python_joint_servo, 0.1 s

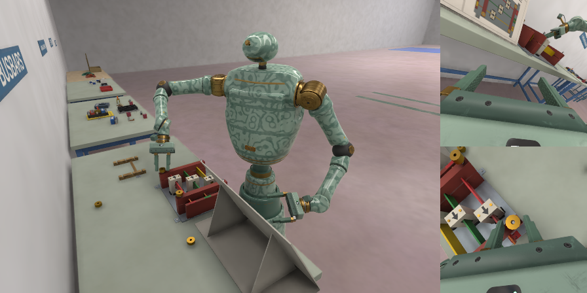R joints 89 69 -110 112 -125 40 10, 487 -285 956, 46 32 -83, 56 -83 0, 41. L joints -18 31 -11 88 -55 58 -124, 327 206 825, 58 -81 -7, -76 -57 33, 110. Torso joints 388. Base. Camera 1147 492 1532, -75 -51 -43, -55 83 -2
right.servo_j([1.556, 1.197, -1.918, 1.960, -2.175, 0.707, 0.170])
right.gripper.move(0.041)
left.servo_j([-0.315, 0.548, -0.192, 1.528, -0.967, 1.019, -2.158])
left.gripper.move(0.110)
torso.move(0.388)
base.move(0.000, 0.000, 0.000)

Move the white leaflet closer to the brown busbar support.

right.servo_j([1.573, 1.206, -1.915, 1.972, -2.163, 0.725, 0.155])
left.servo_j([-0.315, 0.548, -0.192, 1.527, -0.967, 1.020, -2.159])
